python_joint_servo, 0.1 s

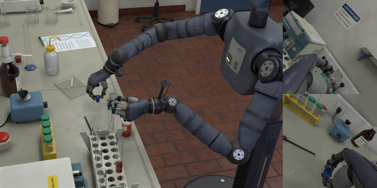R joints 62 37 -68 83 -140 65 -130, 665 -212 967, 0 0 -100, 100 -5 0, 20, tips 16 26 124, 24 60 126, 7 60 125, -10 43 56, -22 42 51. L joints 26 19 -33 108 -27 -46 141, 661 101 1156, 77 -64 0, -64 -77 0, 17, tips 15 -29 124, 24 -61 125, 6 -62 125, -10 -42 56, -22 -41 51. Torso joints 787. Camera 931 1337 2054, -24 -79 -56, -96 26 5
right.servo_j([1.078, 0.654, -1.190, 1.451, -2.443, 1.139, -2.265])
right.gripper.move(0.020)
right.move_thumb(0.016, 0.026, 0.124)
right.move_index(0.024, 0.060, 0.126)
right.move_middle(0.007, 0.060, 0.125)
right.move_ring(-0.010, 0.043, 0.056)
right.move_little(-0.022, 0.042, 0.051)
left.servo_j([0.462, 0.339, -0.576, 1.880, -0.472, -0.806, 2.455])
left.gripper.move(0.017)
left.move_thumb(0.015, -0.029, 0.124)
left.move_index(0.024, -0.061, 0.125)
left.move_middle(0.006, -0.062, 0.125)
left.move_ring(-0.010, -0.042, 0.056)
left.move_little(-0.022, -0.041, 0.051)
torso.move(0.787)

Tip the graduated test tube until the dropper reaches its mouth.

right.servo_j([1.036, 0.643, -1.205, 1.414, -2.482, 1.079, -2.250])
right.gripper.move(0.005)
right.move_thumb(0.016, 0.039, 0.121)
right.move_index(0.023, 0.054, 0.124)
right.move_middle(0.006, 0.054, 0.123)
right.move_ring(-0.010, 0.043, 0.055)
right.move_little(-0.021, 0.041, 0.051)
left.servo_j([0.492, 0.346, -0.580, 1.901, -0.436, -0.842, 2.432])
left.gripper.move(0.002)
left.move_thumb(0.016, -0.044, 0.119)
left.move_index(0.023, -0.053, 0.122)
left.move_middle(0.005, -0.055, 0.122)
left.move_little(-0.021, -0.041, 0.051)
